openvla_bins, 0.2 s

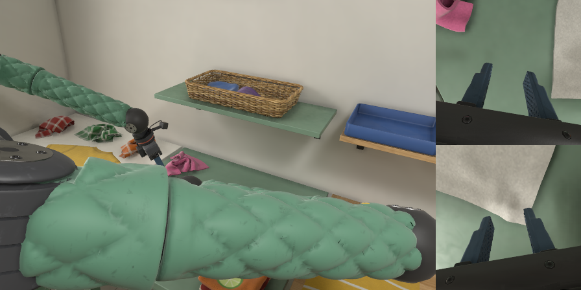R -79 281 983, -1 75 66, 90 29 -32, 40. L -216 77 1214, 31 76 57, 45 41 -79, 42. Base. Camera 1558, 3 -89 -46

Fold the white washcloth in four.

132 119 123 127 124 125 93 132 129 126 130 145 147 97 128 128 128
